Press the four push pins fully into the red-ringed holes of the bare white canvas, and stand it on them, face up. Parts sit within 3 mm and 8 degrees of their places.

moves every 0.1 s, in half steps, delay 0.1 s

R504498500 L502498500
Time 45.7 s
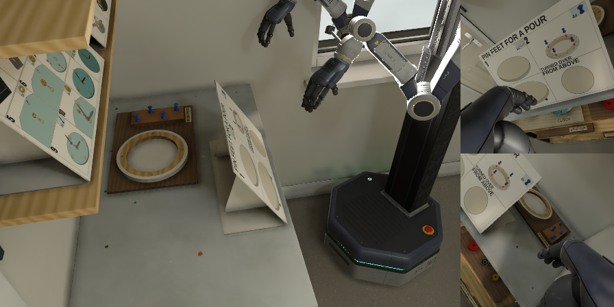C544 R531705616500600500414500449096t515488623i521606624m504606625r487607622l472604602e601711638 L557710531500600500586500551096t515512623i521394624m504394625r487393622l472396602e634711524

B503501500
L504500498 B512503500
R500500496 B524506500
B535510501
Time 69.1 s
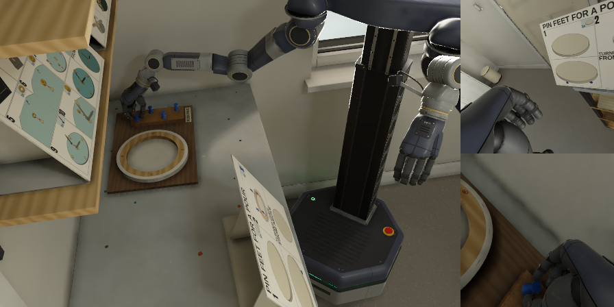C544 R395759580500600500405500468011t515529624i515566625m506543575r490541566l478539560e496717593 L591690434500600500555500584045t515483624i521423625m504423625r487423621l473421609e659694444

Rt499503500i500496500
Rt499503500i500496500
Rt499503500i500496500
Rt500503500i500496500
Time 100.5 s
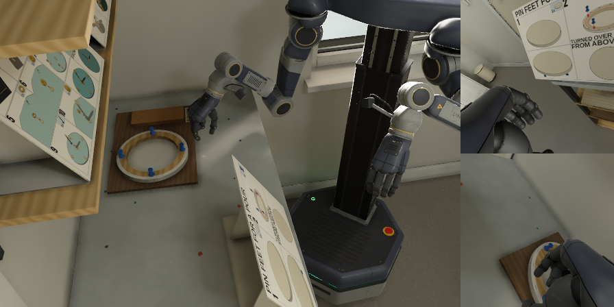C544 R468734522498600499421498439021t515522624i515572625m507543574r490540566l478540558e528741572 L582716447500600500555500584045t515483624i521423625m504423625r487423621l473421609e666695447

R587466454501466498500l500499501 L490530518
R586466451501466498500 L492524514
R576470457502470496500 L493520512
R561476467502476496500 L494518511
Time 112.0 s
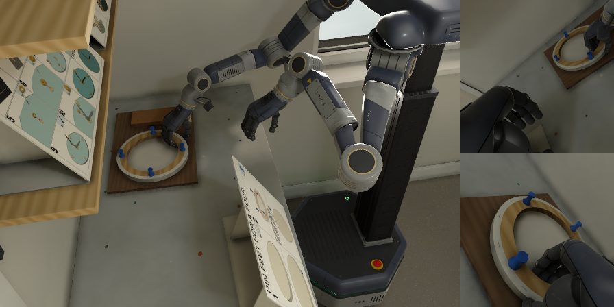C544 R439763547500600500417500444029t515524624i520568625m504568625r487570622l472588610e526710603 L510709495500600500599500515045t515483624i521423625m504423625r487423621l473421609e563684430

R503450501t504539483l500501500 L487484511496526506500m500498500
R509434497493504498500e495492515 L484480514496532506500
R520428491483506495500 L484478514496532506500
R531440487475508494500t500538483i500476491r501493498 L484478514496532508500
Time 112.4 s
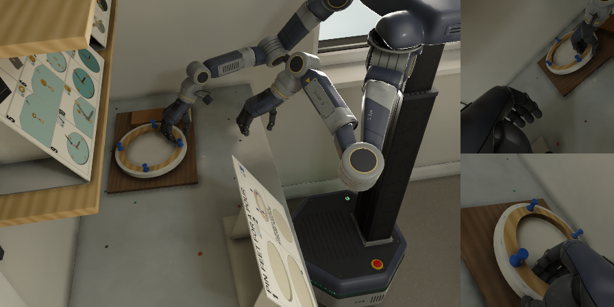C544 R439754546501600498416500446028t518526624i521570626m503568625r487569622l472586610e526709605 L507707497497600498600503498050t515486624i521421625m504420625r487420621l473418609e564682429

R541458483469508492500 L484478514496534508500
R543468483467508490500 L484478514494534508500
R543472483465510491500 L484480514494534508500e500482494
R543476483465510491500t499538484 L482480515496534506500e496482495
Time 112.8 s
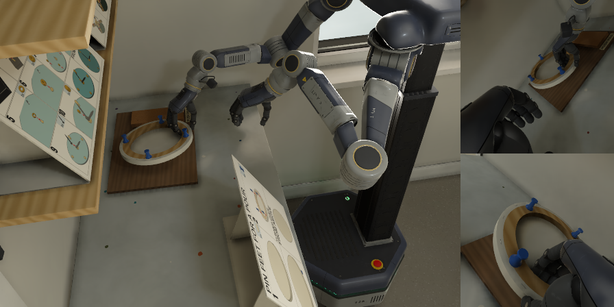C544 R447744542507597477413495451029t518525624i521570625m503568625r488569622l472587610e532713607 L502702500491599495596508473050t515486624i521421625m504420625r487420621l473418609e564679427

R543476483466510493500 L481480513496534506500e497486497
R544476480466510493500 L484480514496534508500e499488496
R545476482465510491500 L484478514496534508500
R545478482467510490500t498538483m501486494 L484478514496534508500
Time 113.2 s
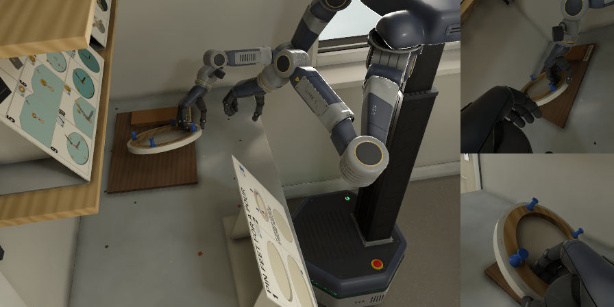C544 R457739537510587452409489461029t518525624i521570625m503568625r488569622l472587610e542720607 L498698503485599495585510448050t515486624i521421625m504420625r487420621l473418609e563675426

R545476482468510492500 L484480514496534506500
R544478480466510493500 L483480512496532506500
R544478480466510493500t497538484 L483480512494532508500
R545478482465510491500 L482480515494534508500
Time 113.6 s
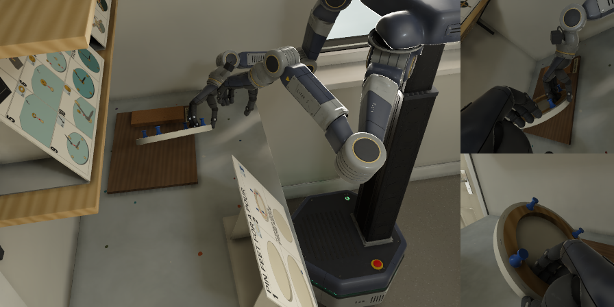C544 R466733532512571431405488471029t518525624i521569625m504568625r488569622l472587610e554725604 L493693505479598496569512428050t515486624i521421625m504420625r487420621l473418609e561673427

R545478482465508491500 L484480514496534506500
R544480480466508493500 L484480514496534506500e476488511
R546480480468510492500 L483480512494534506500e474486511
R546478480468510492500 L481480513494534508500e473492514
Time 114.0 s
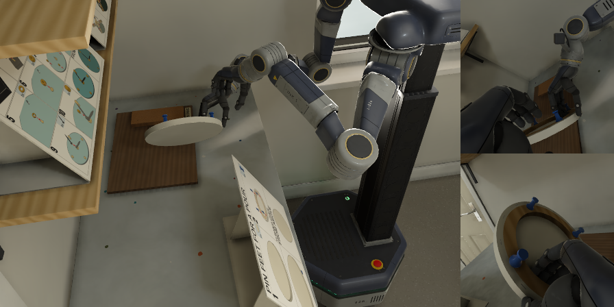C544 R476728527511550414402489481029t517525624i521569625m504567625r488568622l472587610e567728601 L489689508473596498547511412050t515486624i521421625m504420625r487420621l473418609e556671428

R545478478466510493500t496538484 L483480512496534508500e474494516
R545480478465510491500 L483480512496534506500
R548480479465508491500 L481478513496534506500
R544480480468508494500 L484480514496532506500
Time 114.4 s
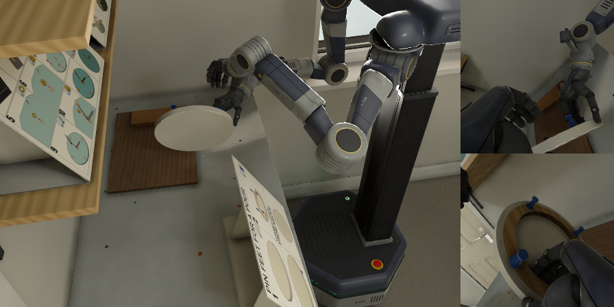C544 R485723522506526404401493492029t516525624i521569625m504567625r488568622l472587610e581728598 L484684511469595502522510403050t515486624i521421625m504420625r487420621l473418609e550669432

R538482482473508495500 L486482514496528506500
R524490489484504497500 L492490507498518505500
L499496503499506503500
R503498501498500501500
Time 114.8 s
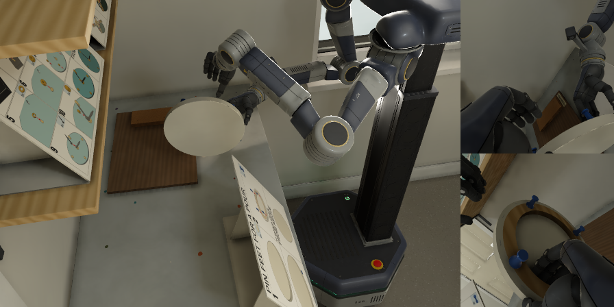C544 R493719518502507400400497498029t515524624i521569625m504567625r488568622l472587610e591727596 L481681513466594507502508400050t515486624i521421625m504420625r487420621l473418609e545667435

hold
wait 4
L503498503
hold
hold
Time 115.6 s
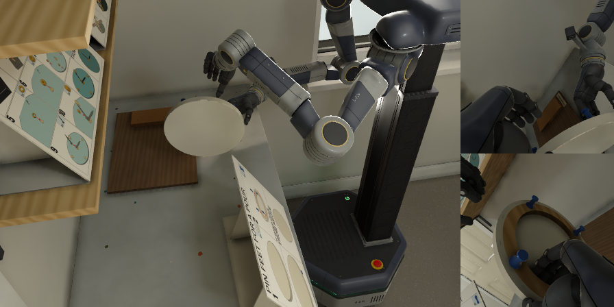C544 R493719518502507400400498498029t515524624i521569625m504567625r488568622l472587610e591727596 L481681513466594506502507400050t515486624i521421625m504420625r487420621l473418609e545667436

R503496501501500504500
Rt497539483i499477492r501495499
L496506501499500498500t500494500i500505500m500505500r500505500l500504500
L485520499501500491500
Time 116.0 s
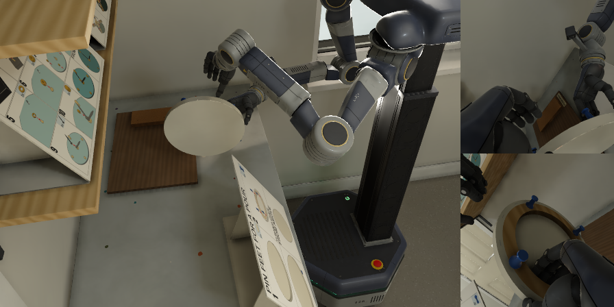C544 R493719518501507400400497498029t515524624i521569625m504567625r488569622l472587610e591727596 L480681513466594506502507400050t515486624i521421625m504421625r487420621l473418609e544667436

L478528499502498489500i500505500m500505500r500505500l500504500
L477530500502498489500t500496500i500505500m500505500r500505500l500504500e488506513
L481532500501500491500t500496500i500505500m500505500r500505500l500504500e489508512
R503498501 L485532501501500496500t500496500i500505500m500505500r500505500l500504500e494510508
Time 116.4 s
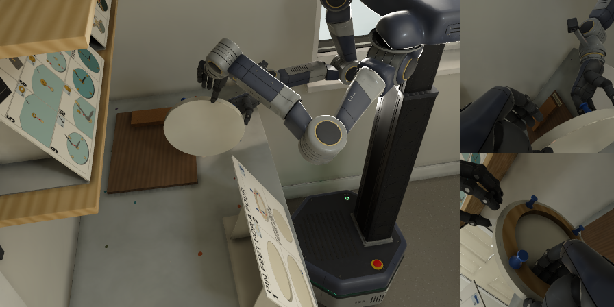C544 R493719518501507400400497498029t514525624i521569625m504567625r488569622l472587610e591727596 L476688513474596508503509400036t515479624i521428625m504428625r487427621l472424609e542669438

L491532503501500497500t500496500i500505500m500505500r500505500l500504500
L495530504t500496500i500505500m500505500r500505500l500505500
L497524503t500496500i500505500m500505500r500505500l500505500
Lt500495500i500505500m500505500r500505500l500505500
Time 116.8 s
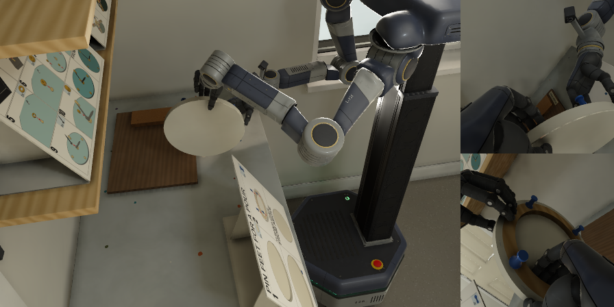C544 R493719518501507400400497498029t514525624i521569625m504567625r488569622l472587610e591727596 L473695513476597508503509400025t515474625i521435626m504434625r487434621l472430609e541672440

Lt499495500i500506500m500505500r500505500l500505500
Rt499538484m501486494r500494499 L503498501t499495500i500506500m500505500r500505500l500505500
Lt500495500i500506500m500505500r500505500l500506500
Lt500500499i500501500m500505500r500505500l500506500
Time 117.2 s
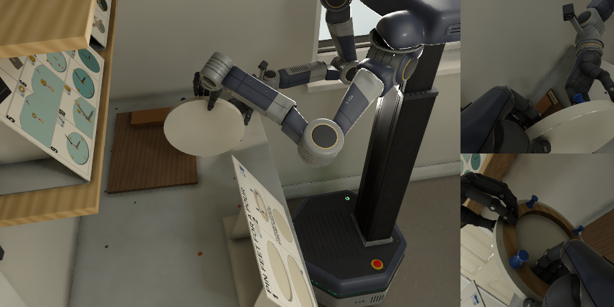C544 R493719518501507400400497498029t514525624i521569625m504567625r488569622l472587610e591727596 L473696513476597508503509400015t515471625i521440626m504440625r487440622l472436609e541673440

Lt501489497i500506498m500502499r500506500l500507500
Lt503472490i499513495m501504497r501503499
Lt505458480i499520490m501508495r501505498
Lt505457477i498522489m501510495r501507497l501503499
